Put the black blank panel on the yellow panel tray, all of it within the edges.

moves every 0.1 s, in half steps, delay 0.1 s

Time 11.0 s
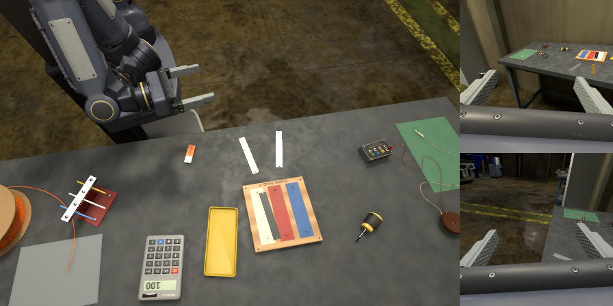C564 R486604349593507536537483409110e418535370 L491596462569507428428520433110e394538503

hold
R502500498502502500500
R506500494504508502500
R513502485508516506500
R519504477514524509496 L498498500
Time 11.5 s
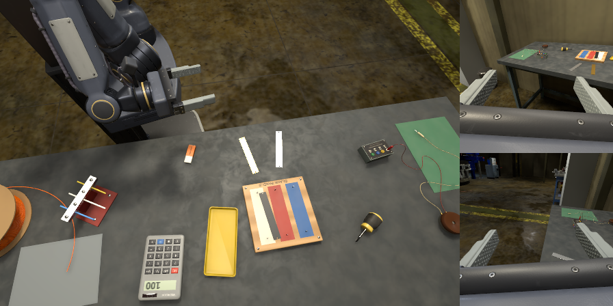C564 R487604348594507532533486407110e418535370 L491596462569507428428520433110e394538503

R529508469519532511500
R536510460521540513493
R538512456521544515500
R538512456521546515492
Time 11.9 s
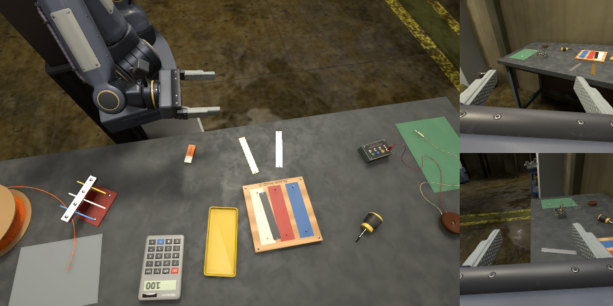C564 R494606341599513510510501400099e415535375 L491596462569507428428520433110e394538503

R536512456521546515500
R534514454521546517492
R534518454523544519500
R532518457523540519492
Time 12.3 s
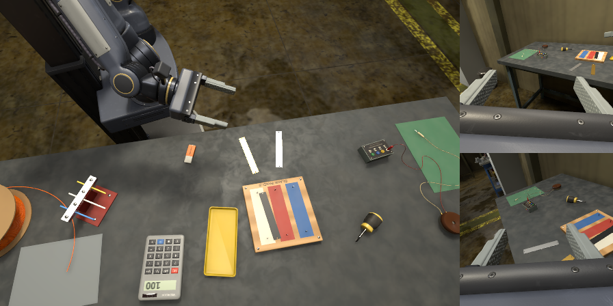C564 R502609332595525480476516404083e411536381 L491596462569507428428520433110e394538503

R530520457527540521500
R526522459531538523491
R524522459531534525500
R522522459531530525488
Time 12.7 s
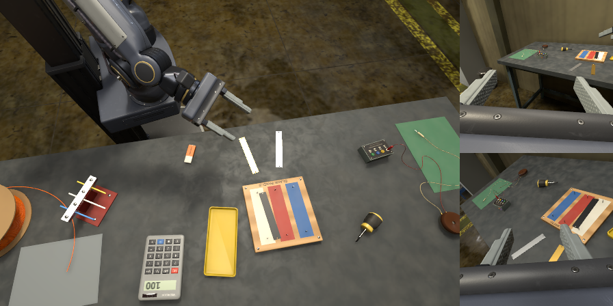C564 R508614323581546463447528420066e413535380 L491596462569507428428520433110e394538503

R522526455531530527500
R524532451529530531488
R530538447519530533500
R537542440505534534500
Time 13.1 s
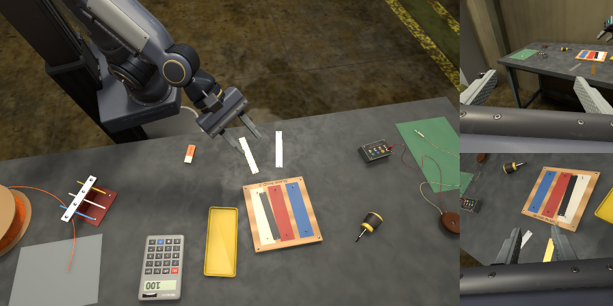C564 R514620313560569460425530441042e418535366 L491596462569507428428520433110e394538503

R539550436493536532500
R539552434483536527500
R535550438479534519500
R526544451479528513500
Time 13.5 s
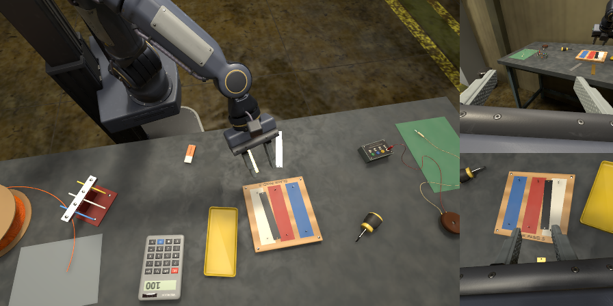C564 R522631299531577444408509462042e442538353 L491596462569507428428520433110e394538503

R515534469482520509500
R505526482488514505500
R500514490
R498504496498502500500
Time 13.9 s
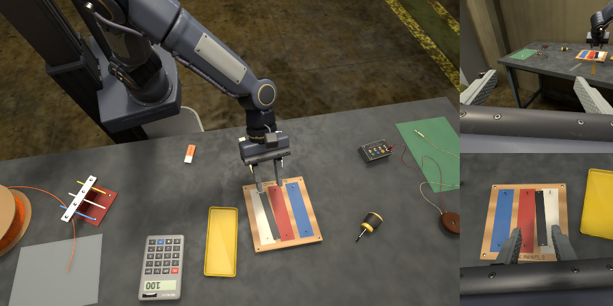C564 R525639293518572433403500475042e456545344 L492596462569507428428520433110e394538503

R496498500
hold
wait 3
R496496500
hold
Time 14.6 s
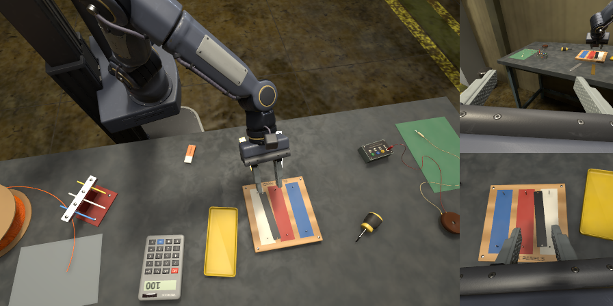C564 R525639293518572432403500475042e457545343 L492596462569507428428520433110e394538503

R496498500
hold
hold
R499504488
R503512474
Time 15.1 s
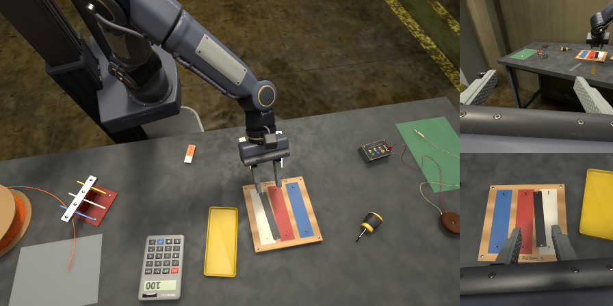C564 R525639293518572432403500475042e456545343 L492596462569507428428520433110e394538503

R504522460e524514489
R506530450
R506536450
R504540456500500500500
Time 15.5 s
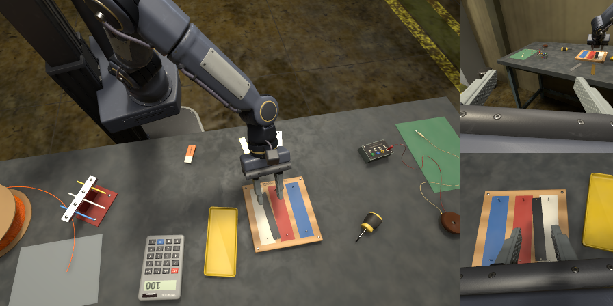C564 R526644284517572433403500475042e461548341 L492596462569507428428520433110e394538503

R503538472
R499532486
R498522496
R498514500
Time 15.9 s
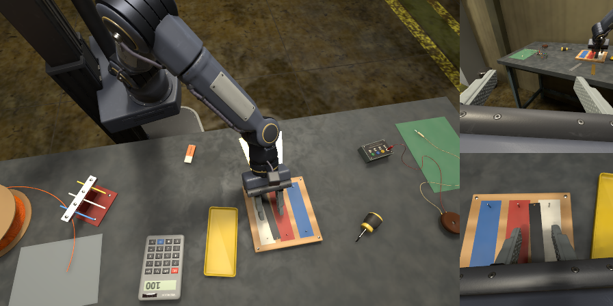C564 R527652278517572433403500475042e466553336 L492596462569507428428520433110e394538503

R498510502
R498508502
hold
hold
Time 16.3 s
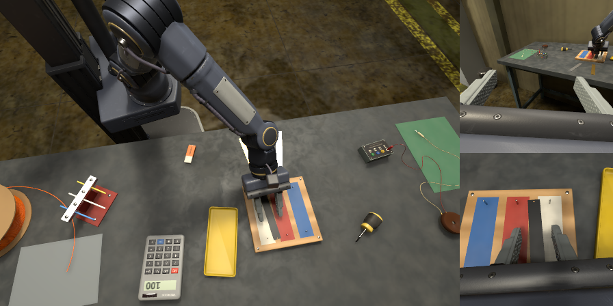C564 R527655278517572432403500475042e467555336 L491596462569507428428520433110e394538503

R498504502502500500460
R498504502502500500460
R498504502502500500460
hold
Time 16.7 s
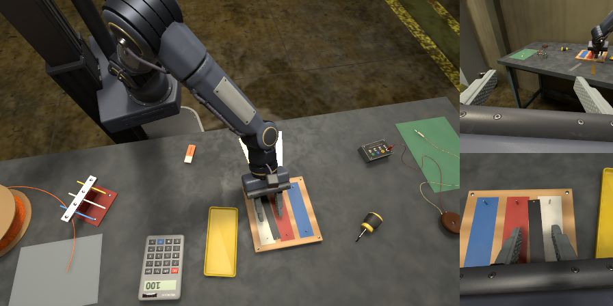C564 R527655278517572432403500475042e467555336 L491596462569507428428520433110e394538503

hold
R498504500500500500471
hold
hold
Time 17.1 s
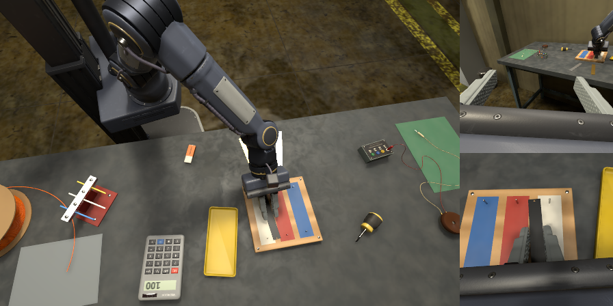C564 R527655278517572432403500475019e467555336 L491596462569507428428520433110e394538503

R498502500
R498494500
R496482498
R490464494500502500500
R476454489500506500500
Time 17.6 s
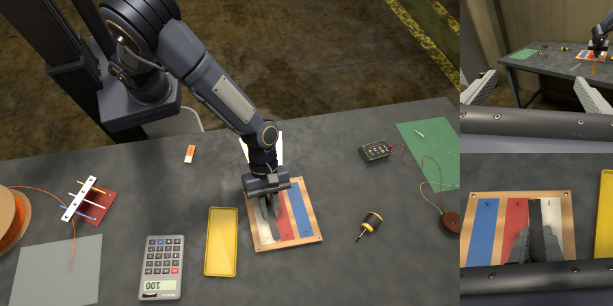C564 R526651277517572433403500476019e465553337 L492596462569507428428520433110e394538503

R447456476500514500500
R420466463500522500500
R408480458500524500500
R404492454500524500500
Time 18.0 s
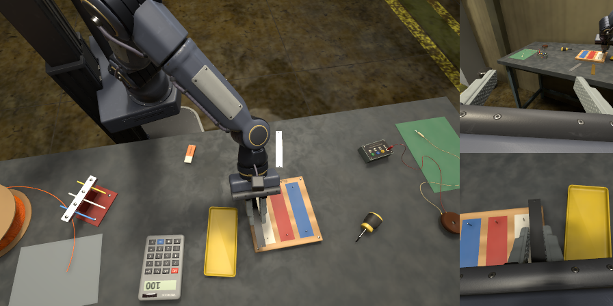C564 R514644271509572431401500487019e460549339 L492596462569507428428520433110e394538503

R408506456500524500500
R414514462500522500500
R441520475500514500500
R465520485500508500500
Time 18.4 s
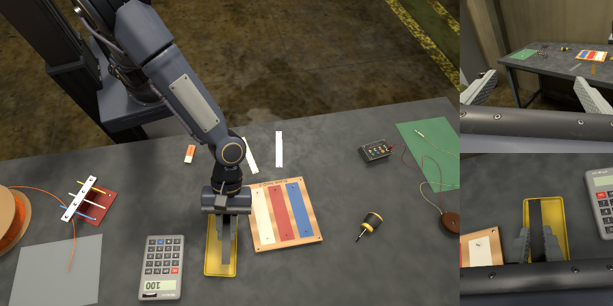C564 R496646263498572431400500503019e456547339 L491596462569507428428520433110e394538503

R486512495
hold
hold
hold
R498512500
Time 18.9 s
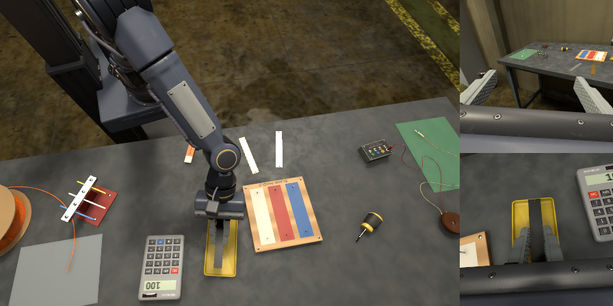C564 R493649262496572431400500505019e457548338 L491596462569507428428520433110e394538503

R498528500
R498534500
R500532502
R500522502
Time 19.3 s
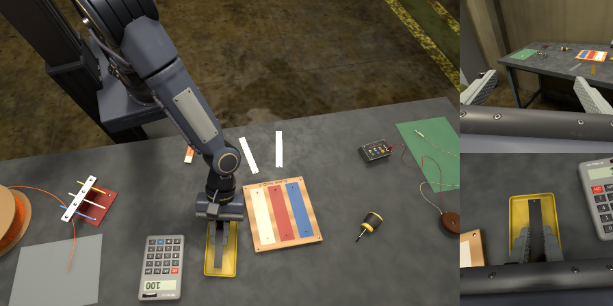C564 R493654261496572431400500505019e459551336 L492596462569507428428520433110e394538503

R498514502
hold
hold
R498498502
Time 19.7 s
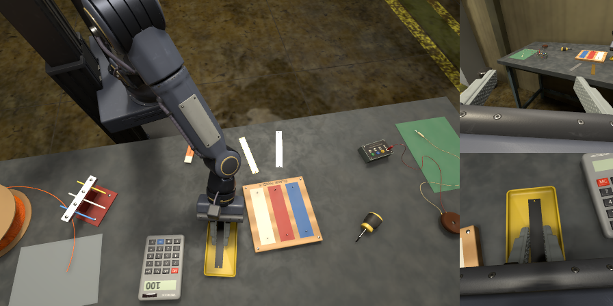C564 R493657261496572431400500505019e461552334 L491596462569507428428520433110e394538503

R498496500500500500512
hold
R498496500
hold
hold
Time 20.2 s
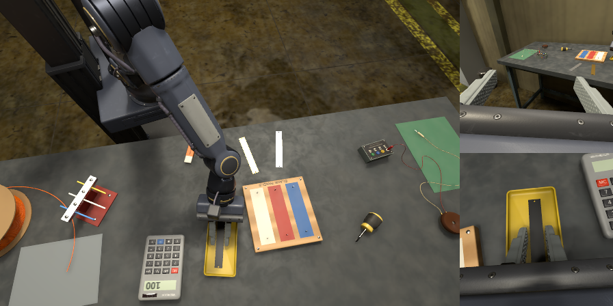C564 R493657261496572431400500505031e461552335 L492596462569507428428520433110e394538503

hold
R498494502
R498480502
R498462506500500500507
R499440516
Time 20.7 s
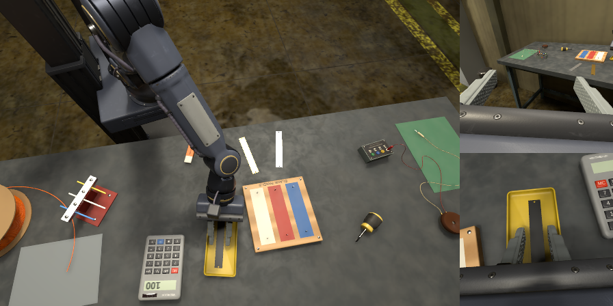C564 R493655262496572431400500505031e460551335 L492596462569507428428520433110e394538503

R499428528500500500540
R500426542500500500540
R500434552500500500540
R501444562500500500540
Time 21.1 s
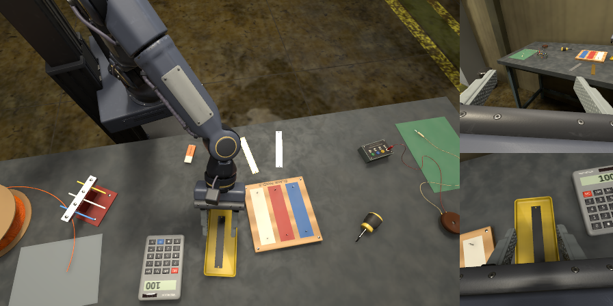C564 R494642267496572431400500505064e453544343 L491596462569507428428520433110e394538503

R501458564500500500532
R500474552
R499486534
R499494514
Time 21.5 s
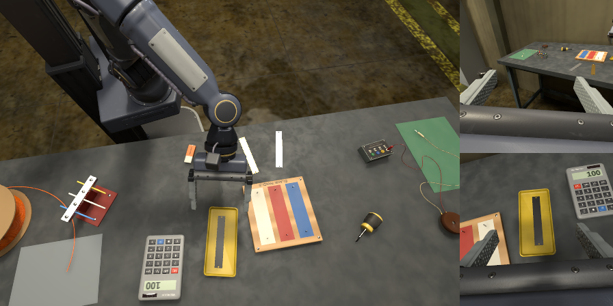C564 R494632280497572430400500505110e444539351 L491596462569507428428520433110e394538503

hold
hold
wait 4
R498498502
hold
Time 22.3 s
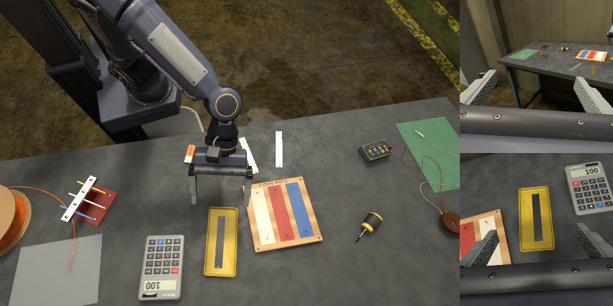C564 R494632281497572431400500505110e444539351 L491596462569507428428520433110e394538503

hold
hold
hold
hold
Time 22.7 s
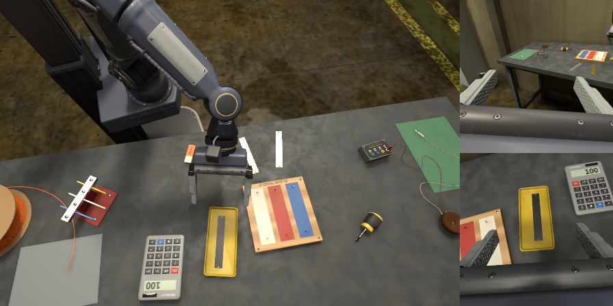C564 R494632282497572431400500505110e444539351 L491596462569507428428520433110e394538503

hold
hold
hold
hold
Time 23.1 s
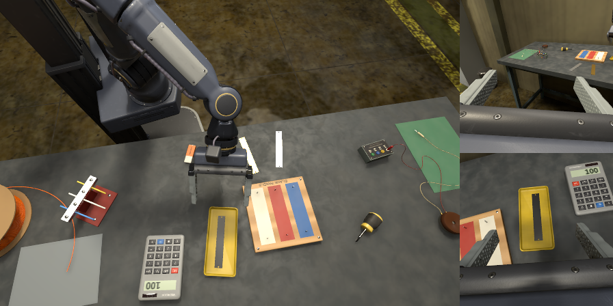C564 R494632282497572431400500505110e444539351 L491596462569507428428520433110e394538503

done
